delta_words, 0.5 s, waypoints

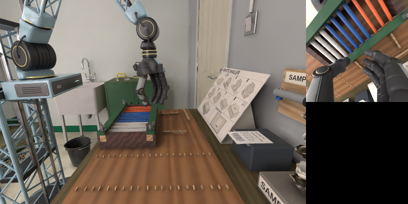R -13 174 664, 0 100 0, 73 0 69, 37, tips 0 -32 176, 30 29 178, 0 29 178, -30 29 179. Camera 322, -1 27 96, 100 5 0

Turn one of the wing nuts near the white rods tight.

R left 10 near 71 ccw 39 open 1t500500500i500499500m500500500r500500500
